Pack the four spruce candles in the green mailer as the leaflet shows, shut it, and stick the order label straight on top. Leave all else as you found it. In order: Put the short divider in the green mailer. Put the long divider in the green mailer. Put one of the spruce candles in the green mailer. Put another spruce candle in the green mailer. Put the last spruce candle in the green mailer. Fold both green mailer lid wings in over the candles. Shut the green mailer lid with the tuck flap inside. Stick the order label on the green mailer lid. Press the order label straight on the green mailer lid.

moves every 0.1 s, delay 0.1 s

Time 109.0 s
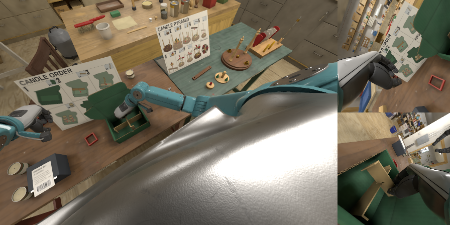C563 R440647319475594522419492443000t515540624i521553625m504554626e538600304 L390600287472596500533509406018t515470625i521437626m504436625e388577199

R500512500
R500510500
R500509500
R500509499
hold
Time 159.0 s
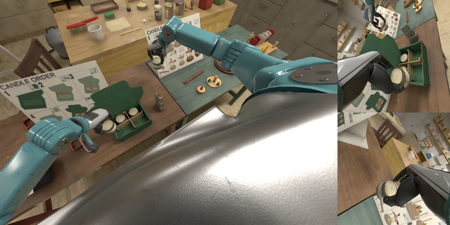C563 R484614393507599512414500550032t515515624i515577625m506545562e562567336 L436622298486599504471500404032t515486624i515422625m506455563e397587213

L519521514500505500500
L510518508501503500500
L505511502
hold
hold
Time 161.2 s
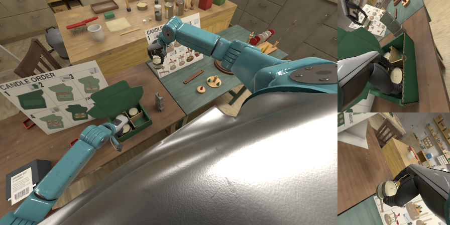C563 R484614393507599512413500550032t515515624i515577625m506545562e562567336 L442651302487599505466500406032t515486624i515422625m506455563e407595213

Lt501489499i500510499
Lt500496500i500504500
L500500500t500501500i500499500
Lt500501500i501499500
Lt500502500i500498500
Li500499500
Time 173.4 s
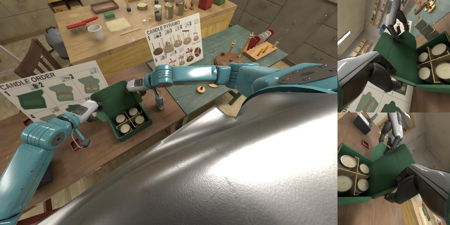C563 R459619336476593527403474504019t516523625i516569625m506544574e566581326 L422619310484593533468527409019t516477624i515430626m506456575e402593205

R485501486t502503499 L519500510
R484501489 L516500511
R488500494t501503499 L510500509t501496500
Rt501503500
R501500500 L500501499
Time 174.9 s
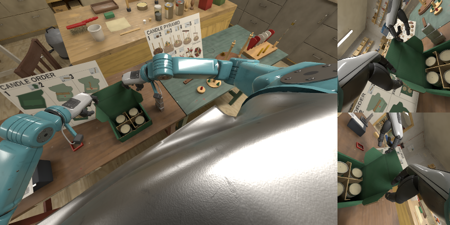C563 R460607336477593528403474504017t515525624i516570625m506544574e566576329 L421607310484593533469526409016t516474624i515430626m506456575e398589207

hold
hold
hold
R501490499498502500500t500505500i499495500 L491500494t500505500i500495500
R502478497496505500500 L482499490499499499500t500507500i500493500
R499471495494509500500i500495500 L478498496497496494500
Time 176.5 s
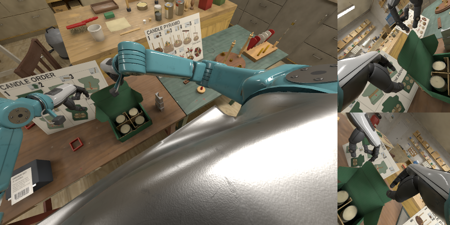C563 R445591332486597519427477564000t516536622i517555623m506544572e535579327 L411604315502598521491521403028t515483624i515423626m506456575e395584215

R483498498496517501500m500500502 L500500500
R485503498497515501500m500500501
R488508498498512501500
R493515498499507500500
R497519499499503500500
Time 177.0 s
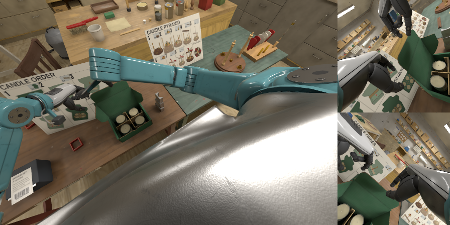C563 R439592331488598517444479580007t515532624i515562626m506544574e523581321 L411604315502598520491521403028t515483624i515423626m506456575e395584215

R499520501
R500518501e507505499
R500511500
hold
hold
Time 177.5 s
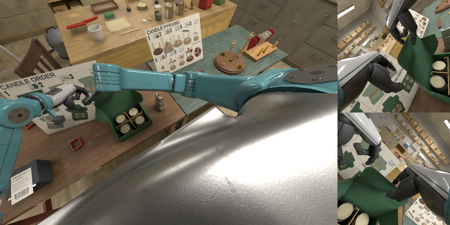C563 R438601331489598517445480581007t515532624i515562626m506544574e525583320 L411604315502598520491521403028t515483624i515423626m506456575e395584215

hold
hold
hold
L499500500
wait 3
Rt500505500i501494500
hold
Rt500505500i501494500
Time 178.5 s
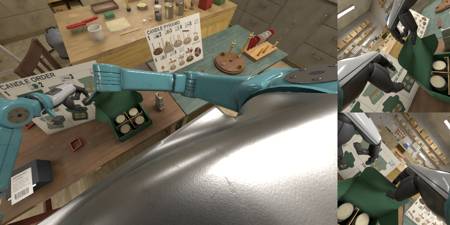C563 R438601331488598517445480581002t515535624i516558626m506544574e525583320 L411604315502598520491521403028t515483624i515423626m506456575e395584215

Rt500505500i501493500
Rt500504500
Rt499505500i500495499
Rt500505498i501493498
Rt502517493i503482492m500500497
Rt504527486i506472485
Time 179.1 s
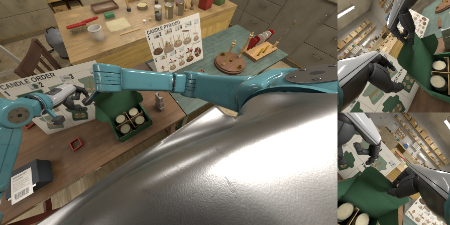C563 R438601331489598517445480581000t515539624i517551625m506544573e525583320 L411604315502598520491521403028t515483624i515423626m506456575e395584215

Rt504531484i506469482m500500497
Ri506470483m500500497
R501499499502500502500m500500497
R502500496506500504500t504530485m500500497
R504501493510499506500m500500497
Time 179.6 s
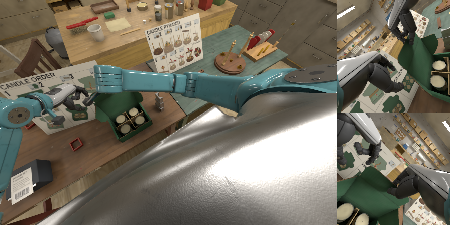C563 R439601330486597520446475580000t515540624i517551625m506544569e526584320 L411604315502598520491521403028t515483624i515423626m506456575e395584214

R506501491513499509500
R507503490515500510500m500500497
R508505489516500511500
R508507489516500511500m500500497e517510494
R507509489516500511500e515510494
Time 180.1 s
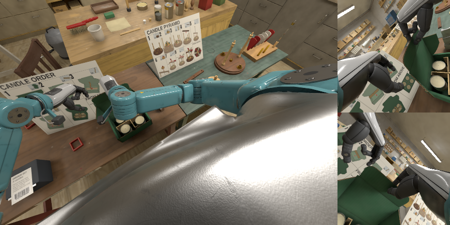C563 R442601326469584545452446569000t515540624i517551625m506544565e534590317 L411604315502598521491521403028t515483624i515423626m506456575e395584215

R507512490516500511500e514510493
R506515491516500511500m500501498
R505517493516500510500
R505519494516500510500
R504520495516500510500t504527486
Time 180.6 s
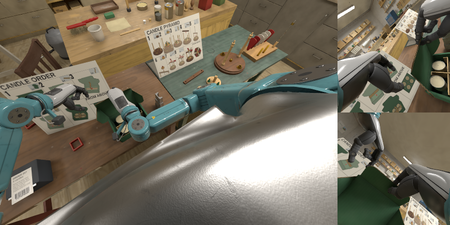C563 R444604322454559566467419549000t515542623i517553626m506545562e539595313 L411604315502598521491521403028t515483624i515423626m506456575e395584215

R503522496515500509500
R502520498513500507500
R501517499510500505500e495503495
R500512500506500503500
hold
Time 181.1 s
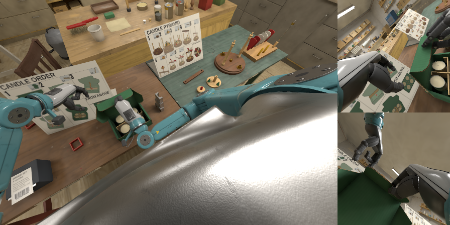C563 R445609320446535577480406529000t515541623i516553626m506545562e539597309 L411604315502598520491521403028t515483624i515423626m506456575e395584215

R499506502
hold
hold
R500508500497501498500t503518492i504478490
R501511499496501497500t501504498i501495498
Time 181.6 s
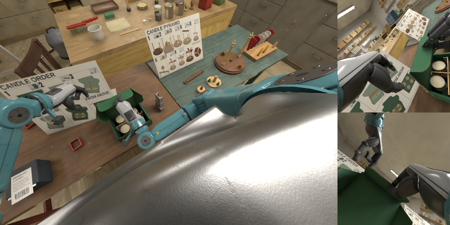C563 R445610320446536577480407530000t515541623i516553626m506545562e539598309 L411604315502598521491521403028t515483624i515423626m506456575e395584215

R501512498496500496500t500499500i500501500
R501512498496500496500t500499500i500501500
R501511499495501496500t500498500i500499499
R502510499495501496500t500498500i500498499
R502509498496501496500t500493500i500502498m500500502
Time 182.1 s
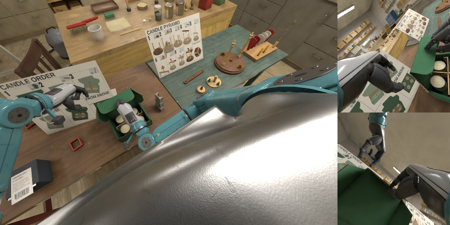C563 R447614318448543574476410536000t515538624i515561627m506545562e540599308 L411604315502598520491521403028t515483624i515423626m506456575e395584215

R502509499496501496500t500486500i500508497m500499507
R501511500t500480500i500513496m500499505
R501513501498500498500t500482500i500516496m500499507
R500514502t500490500i500513497m500500506
R499515504t500497501i501507499
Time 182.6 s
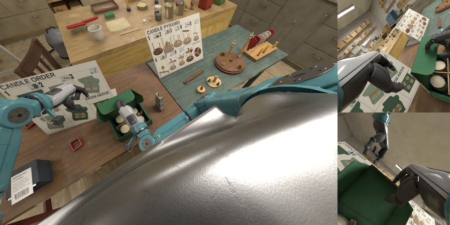C563 R447619317450547573473412539031t515517624i515583622m507544571e541600306 L411604315502598520491521403028t515483624i515423626m506456575e395584215

R498514505499501499500m500500503
R498513505i500495502
R498510505i500491502m500500501
Ri500488503
R501500501i501486502
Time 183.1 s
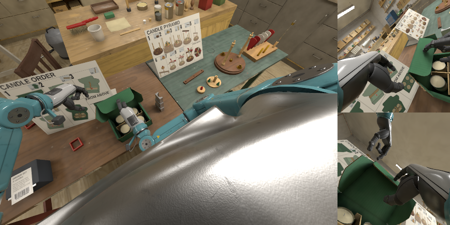C563 R446623319450547573473412539034t515517625i515587625m507544574e540600305 L411604315502598521491521403028t515483624i515423626m506456575e395584215

R502493500i501485501
R502487499i501486500e502496506
R502482499i501488500e501495508
R501480500i500491499
R501479500
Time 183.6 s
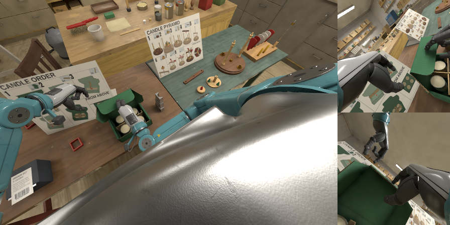C563 R447615317450548572473412539026t515517625i516572626m507544574e541599308 L411604315502598520491521403028t515483624i515423626m506456575e395584215

R505478496499499499500i500498499
R511478492498498497500
R512482498495495493500i500505501
R510487507493492490500i499506501
R507491515492490489500i499506501e521479528
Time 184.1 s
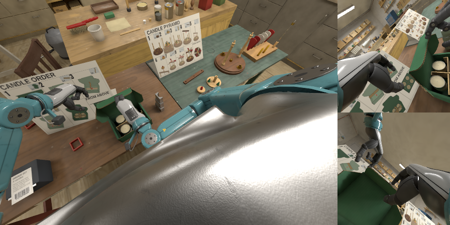C563 R452605317450557565462418543027t515517625i515574625m507544574e548595314 L411604315502598521491521403028t515483624i515423626m506456575e395584215

R506494517491489488500
R506495517491488488500
R506495517491488488500
R506494517491489488500
R506494517491489488500
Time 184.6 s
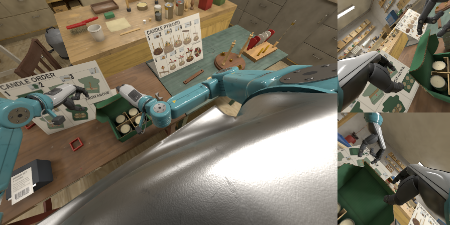C563 R455603325454577544437436544028t515517625i515577626m507544574e558581327 L411604315502598521491521403028t515483624i515423626m506456575e395584215

R505495518491489488500
R505495518491489487500
R505496517490489487500
R505496517490489488500e509461516
R505496518490489488500
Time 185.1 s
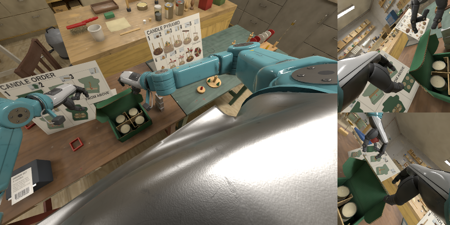C563 R458602333466591522416460537028t515517625i515577626m507544574e565563337 L411604315502598520491521403028t515483624i515423626m506456575e395584215

R505497519491489488500
R501504522491490488500
R496510524492491490500
R492514522495495494500
R492515516498498498500
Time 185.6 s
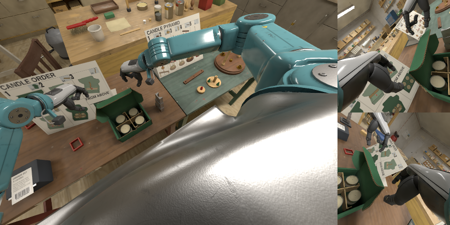C563 R458605344481598505406480527028t515517625i515577626m507544574e562550341 L411604315502598520491521403028t515483624i515423626m506456575e395584214

R495510508
R499504502
R500501500
hold
R500501499 L501501500
R500505496500500501500 L506507500
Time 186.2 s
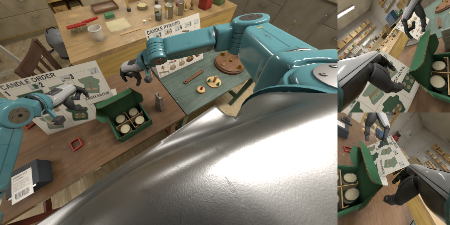C563 R457607346481598505406481527028t515517625i515577626m507544574e560551341 L411605315502598520491521403028t515483624i515423626m506456575e395584214

R499511493501499501500 L512514500
R498516494 L512520501
R497518496 L509522502
R496517497 L506522502500499500500
R497514496 L505519502
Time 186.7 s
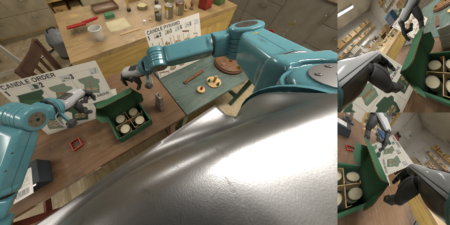C563 R456614343480598505406480526028t515517625i515577626m507544574e559557340 L416613316502598520491521403028t515483624i515423626m506456575e399589214

R498508494 L508511500
R498503490 L511504498
R497500488500500501500 L513501498
R496501487 L513501499
R498502487 L512501498
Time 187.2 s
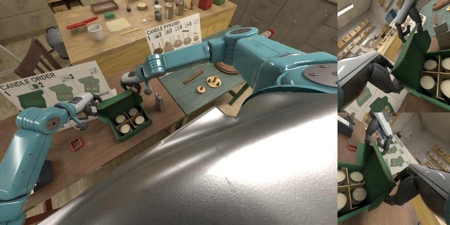C563 R454617339480598505406479526029t514516625i515577626m507544574e558560339 L421617316502598520491521403029t514483624i515423626m506456575e402591214

R500502487t502501499 L511502495
R504504488 L510504492
R505504490t503502499 L508505492
R504502494 L505503494t503499500
Rt504503500e500498501
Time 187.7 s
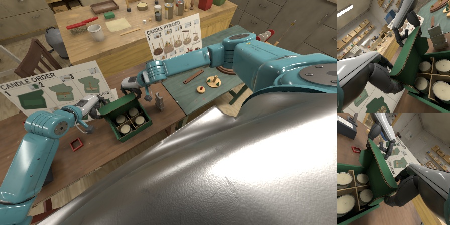C563 R456619333479598505406479526030t513516624i515577626m507544574e559563338 L426619312502598521491521403030t513484624i515423626m506456575e404593211

L500501500500500500500t504498500
hold
hold
Rt504503501
hold
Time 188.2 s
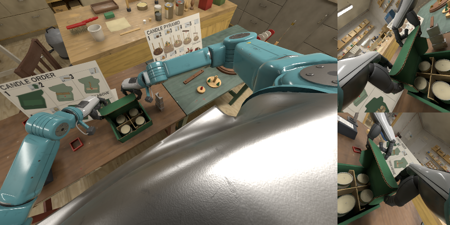C563 R456619333480598505406479525029t514516624i515577626m507544574e559562338 L426619312502598521491521403029t514484624i515423626m506456575e404593211

hold
Lt504498500
R500501499
R503503495 L504503496
R507506489500501500500 L508506490501500500500t503498500
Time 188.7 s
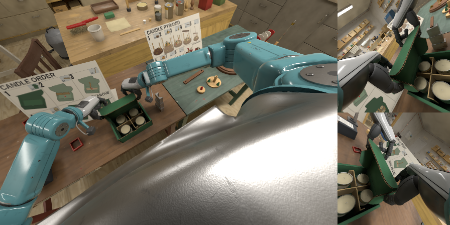C563 R456619333480598506406479525028t515517625i515577626m507544574e559562338 L426619312502598521491521403029t515484624i515423626m506456575e404593210

R509510485 L510509486
R510512485 L510512485t503498500
R510514486t503501499 L510514486
R510516487 L509516487t502498500
R509517488 L507517487
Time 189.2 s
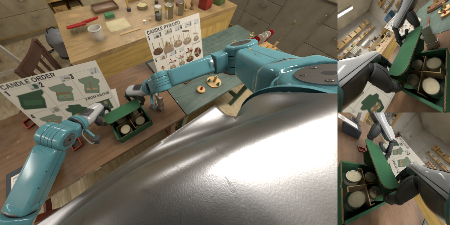C563 R461625326480598506406479526028t516518624i515577626m507544574e563568335 L431625305502598521491521403028t516483624i515423626m506456575e407596203

R509518490t501500500 L505518488m500500499
R508517493 L503517490t501499500
R508516495 L502515492i500501500
R507514497i501499499 L500513493
R506512499t500501500 L499512494t500500499i500502500
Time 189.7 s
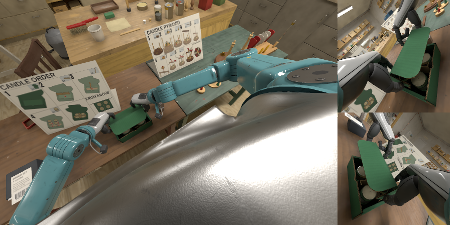C563 R465633322479598506406478526030t516517624i514579626m507544574e566573331 L433633300502598522491522403028t517482624i515422626m506456574e409598197

R504508500i501497499e501500500 L499508496i500503500m500500501
R502504500t499502500 Lt499501500
R501501501t499506500i500494500m500500499
R501501500500500499500t499499500i500499500m499500500
Lt499500500i500503499
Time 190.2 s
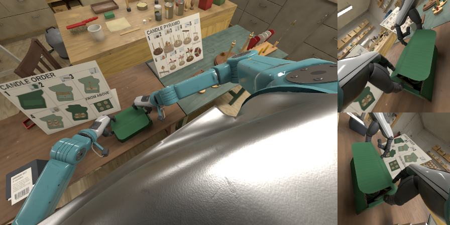C563 R466635322479598506406479526026t516520624i515577625m507544574e567573331 L432635299502598522491522403029t516483624i515422626m506456575e409598195

Ri500499500m500500501 Lt499500500
R500500500i500498501 L500500500499501500500t499502500i500500499
L497495502496501501500t500508500i500493500
L495490505493501503500t500514500i500485500
Ri500498500 L493485510489502504500t500513500i500485500
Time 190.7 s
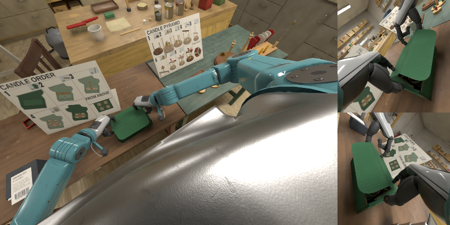C563 R466635322480598506406479526029t515517624i515578626m506544574e567573332 L431634299501598518490518402034t515487624i515420625m506456575e407597199

L493485513484502505500i500491500
L496491518482501505500i500498500
Ri500498499 L501498522482500505500
L503502524482499504500
L504504524482498505500
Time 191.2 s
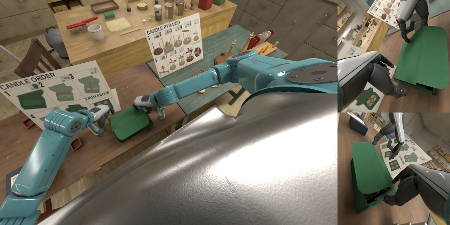C563 R466635322480598506406479526029t515517624i515577625m506544574e567573331 L430630307492599489488488401051t515498624i515409625m506456575e407592224

Ri501497500 L504506524482498505500
L505506525482499505500
L505506524483499505500
L504507523484499505500
L504512517487500504500
